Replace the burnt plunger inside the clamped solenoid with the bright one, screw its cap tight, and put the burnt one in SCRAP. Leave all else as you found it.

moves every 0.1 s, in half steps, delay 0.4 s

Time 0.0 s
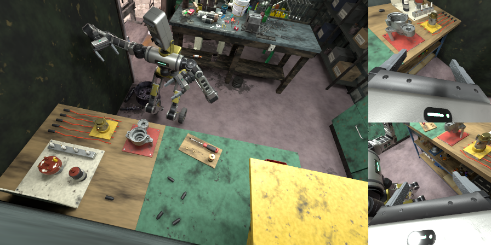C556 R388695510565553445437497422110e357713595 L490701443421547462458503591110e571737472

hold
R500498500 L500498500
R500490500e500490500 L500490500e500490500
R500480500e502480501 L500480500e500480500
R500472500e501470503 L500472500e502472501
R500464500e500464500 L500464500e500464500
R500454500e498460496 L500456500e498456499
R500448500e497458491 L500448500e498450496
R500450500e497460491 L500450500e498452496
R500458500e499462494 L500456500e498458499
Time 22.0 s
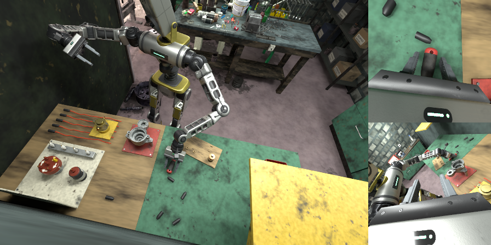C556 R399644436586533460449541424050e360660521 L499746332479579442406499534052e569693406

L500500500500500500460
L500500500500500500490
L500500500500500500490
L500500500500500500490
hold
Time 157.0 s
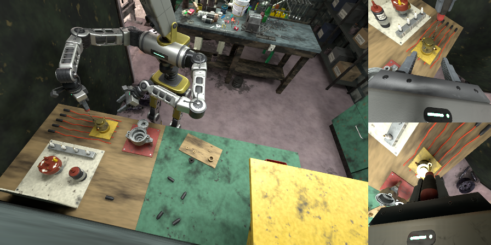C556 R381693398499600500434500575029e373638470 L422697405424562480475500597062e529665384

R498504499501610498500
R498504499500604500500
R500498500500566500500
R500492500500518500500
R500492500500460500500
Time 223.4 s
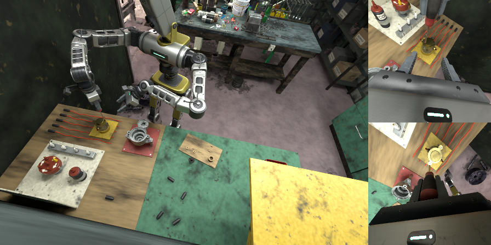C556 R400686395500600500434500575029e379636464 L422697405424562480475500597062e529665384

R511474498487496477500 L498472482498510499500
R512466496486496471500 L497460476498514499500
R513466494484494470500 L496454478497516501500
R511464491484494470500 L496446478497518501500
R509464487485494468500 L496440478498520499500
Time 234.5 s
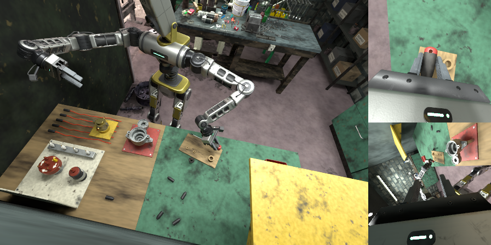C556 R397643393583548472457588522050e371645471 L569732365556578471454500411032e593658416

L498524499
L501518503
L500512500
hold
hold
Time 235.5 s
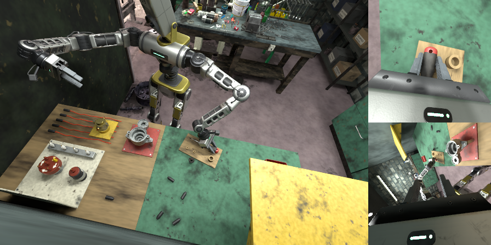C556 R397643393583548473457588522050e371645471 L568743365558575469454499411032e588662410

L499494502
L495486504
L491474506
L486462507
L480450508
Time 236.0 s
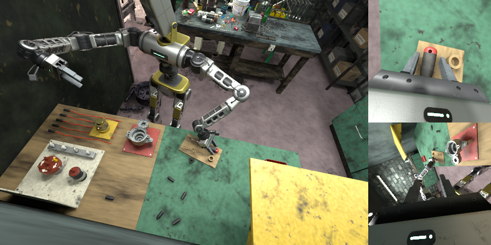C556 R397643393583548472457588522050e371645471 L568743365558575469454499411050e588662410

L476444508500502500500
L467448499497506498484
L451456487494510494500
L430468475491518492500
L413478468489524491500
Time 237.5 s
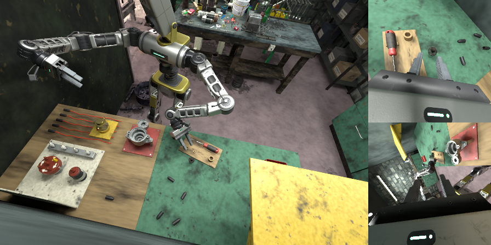C556 R397643393583548473457588522050e371645471 L523721358548562439422500438034e566665393

hold
hold
L506504494
L513510484
L521518473
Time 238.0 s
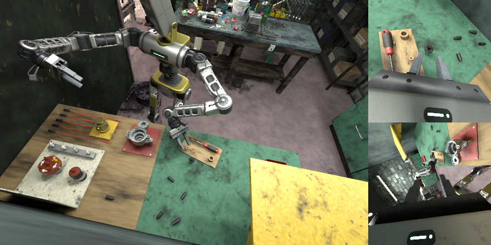C556 R397643393583548472457588522050e371645471 L520721358547562437420500440034e562661390

L526524465
L530528462
L529528464
L524526468
L519524475
L513520480
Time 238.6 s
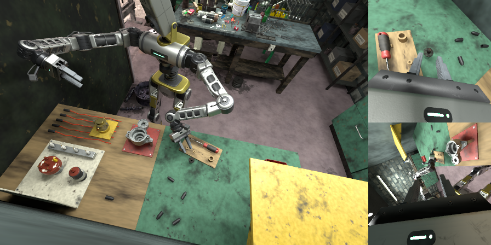C556 R397643393583548472457588522050e371645471 L524724352547562437420500440034e565662392

L510516485
L507514490
L504510493
hold
hold
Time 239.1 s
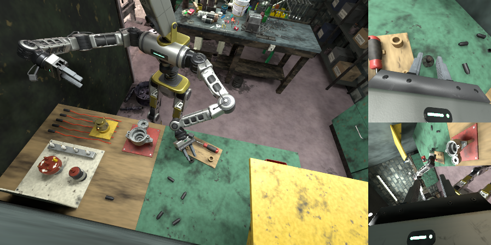C556 R397643393583548472457588522050e371645471 L530731345547562437420500440034e567663393

L499500502500500500466
hold
L500500500
hold
hold
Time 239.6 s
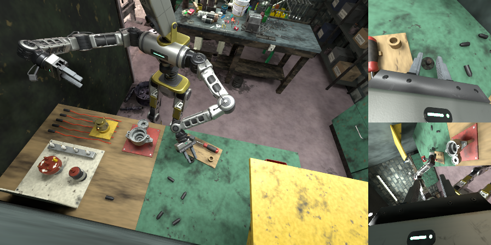C556 R397643393583548472457588522050e371645471 L531733343547562437420500440034e567664393

hold
L500490500
L500478500
L499460502
L499448504e514474504
L494444513
L494452523
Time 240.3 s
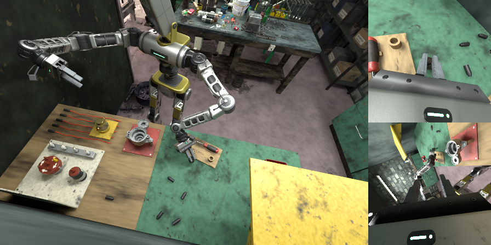C556 R397643393583548473457588522050e371645471 L531732343547562437420500440013e567664393

L517466526
L544480520500498500500
L575492510500496500500
L598498501
L608500500500496500500
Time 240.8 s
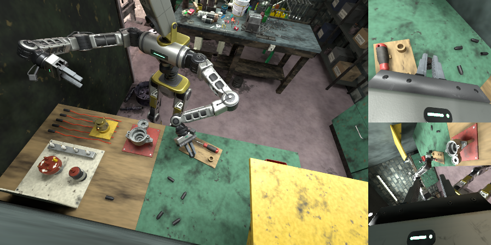C556 R397643393584548473457588522050e371645471 L531719347547562437420500440013e570659394

L608502507
L608500512498496499500
L608500515
L607500516500496500500
L609500517500496500500
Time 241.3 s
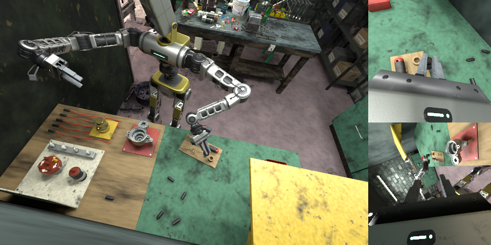C556 R397643393584548473457588522050e371645471 L553718349548563439422500438013e586657408

L608500519500496500500
Re500502500 L606500518e526498580
L606500513500496500500e520500574
Re499494502 L608500512
L608500507498496499500
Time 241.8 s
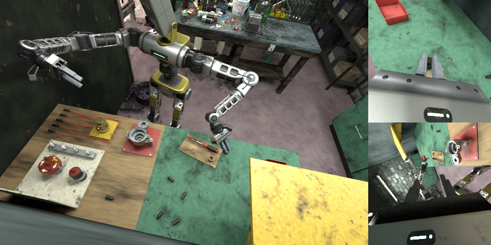C556 R397643393584548473457588522050e371645471 L582718353550562440424500436013e601656430

L608498505498496499500
L606500496500496500500
L606500489501496498500
L605500479501496498500
L602500470500496500500e498506474
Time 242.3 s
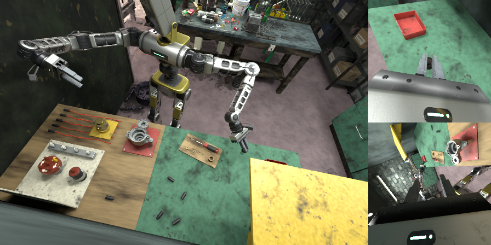C556 R397642393583548472457588522050e371644471 L611718356552562441426500433013e606654448

L595498458
L588500448500496500500
L581500441
L571500441
L553500453498498499500
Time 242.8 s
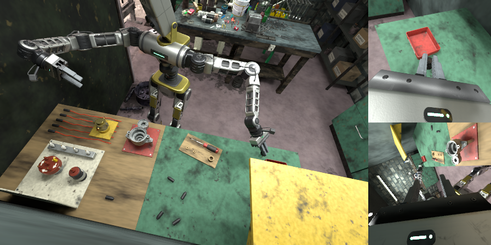C556 R397643393583548472457588522050e371644471 L639719351554562444428500431013e605653448

L532500471
L513498484
L504498493
hold
hold
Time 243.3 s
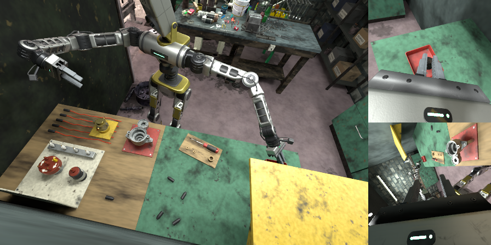C556 R397643393583548472457588522050e371644471 L658719337555562444429500429013e600655429

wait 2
L497508498
L496518499
L496532499
L496540499
L497542498
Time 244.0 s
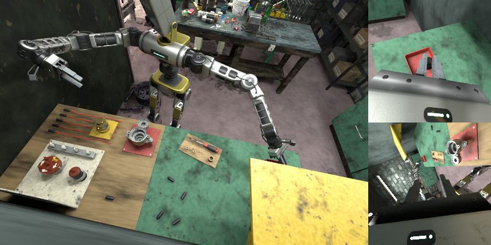C556 R397643393583548472457588522050e371644471 L659719336556562445429500429013e599656425

L498540499
L500530500
L500520500502500501500
L499510502
hold
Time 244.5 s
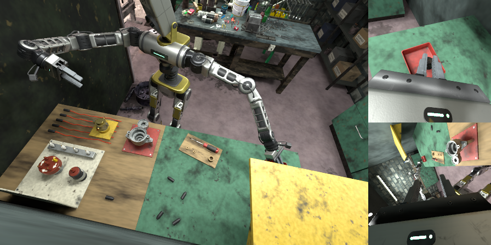C556 R397643393583548473457588522050e371644471 L658727336556562444429500429013e596658421

hold
L500504500500500500521
hold
hold
hold
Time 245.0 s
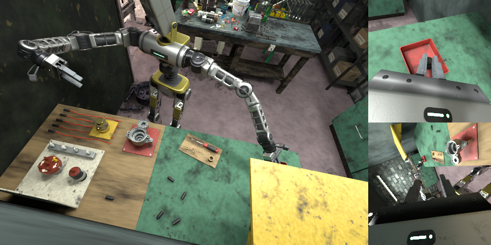C556 R397643393583548472457588522050e371644471 L658732336555562445429500429013e594660417

L499498502
L497494505
L492486509
L484472516502498501500
L476460525502500501536
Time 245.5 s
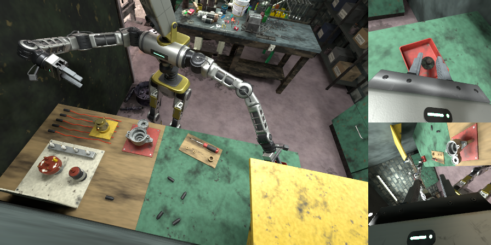C556 R397643393583548472457588522050e371644471 L658732336555562445429500429034e594660417

L469444532500500500500
L463432538
L459426540
L460428538
L468446529
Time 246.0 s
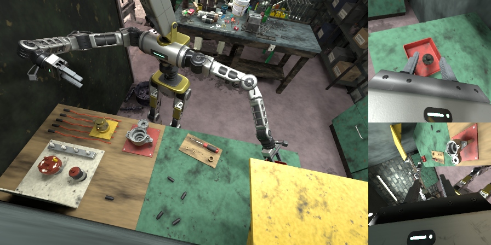C556 R397643393584548473457588522050e371644471 L654725340555563445430500429066e599656426

L479466520
L492486509
hold
hold
L498500499
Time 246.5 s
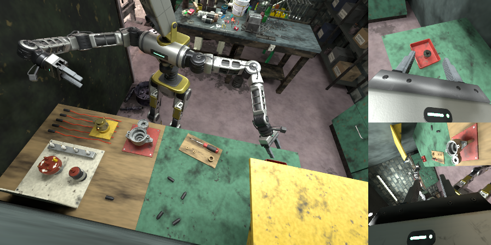C556 R397643393584548473457588522050e371644471 L644708349556562445430500429070e605650446

hold
hold
hold
hold
hold
hold
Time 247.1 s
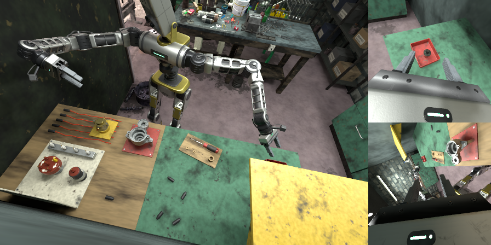C556 R397643393583548473457588522050e371644471 L644707350556563445430500429070e605649448

hold
hold
hold
hold
hold
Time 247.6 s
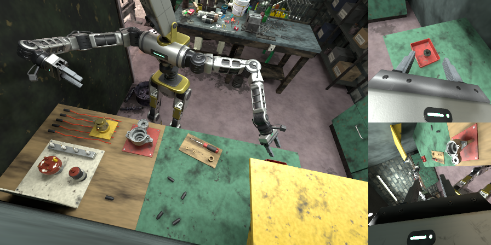C556 R397643393583548472457588522050e371644471 L644707350556563445430500429070e605649448

hold
hold
hold
hold
hold
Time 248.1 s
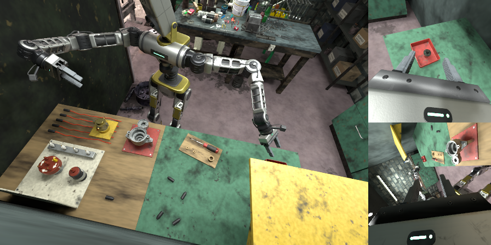C556 R397643393583548472457588522050e371644471 L644707350556563445430500429070e605649448

done
